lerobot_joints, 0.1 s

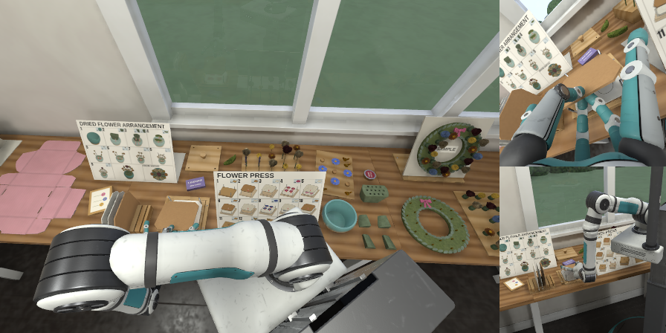R joints -70 62 112 -75 71 -6, 399 258 121, 78 -52 -34, -29 19 -94, 1, tips 0 -8 145, 98 -32 141, 6 7 147, -6 7 147, -89 -29 145. Torso joints 807. Base. Camera 2 152 942, 49 -30 -82, -52 -86 0
{"j1.pos": -69.8, "j2.pos": 61.9, "j3.pos": 112.0, "j4.pos": -74.6, "j5.pos": 71.5, "j6.pos": -6.3, "grip.pos": 1, "thumb_x.pos": 0.0, "thumb_y.pos": -7.5, "thumb_z.pos": 145.5, "index_x.pos": 97.8, "index_y.pos": -32.0, "index_z.pos": 141.4, "middle_x.pos": 6.2, "middle_y.pos": 7.2, "middle_z.pos": 146.8, "ring_x.pos": -5.8, "ring_y.pos": 7.1, "ring_z.pos": 146.9, "little_x.pos": -89.1, "little_y.pos": -28.9, "little_z.pos": 144.6, "t1.pos": 807.0, "forward.pos": 0.0, "left.pos": 0.0, "turn_left.pos": 0.0}

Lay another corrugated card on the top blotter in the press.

{"j1.pos": -69.7, "j2.pos": 62.6, "j3.pos": 111.7, "j4.pos": -74.9, "j5.pos": 71.4, "j6.pos": -5.5, "grip.pos": 0, "thumb_x.pos": 0.0, "thumb_y.pos": 4.7, "thumb_z.pos": 137.8, "index_x.pos": 99.7, "index_y.pos": -32.6, "index_z.pos": 139.4, "middle_x.pos": -3.8, "middle_y.pos": -3.8, "middle_z.pos": 138.8, "ring_x.pos": 3.2, "ring_y.pos": -3.9, "ring_z.pos": 139.9, "little_x.pos": -89.2, "little_y.pos": -28.9, "little_z.pos": 144.6, "t1.pos": 807.0, "forward.pos": 0.1, "left.pos": 0.1, "turn_left.pos": 0.0}
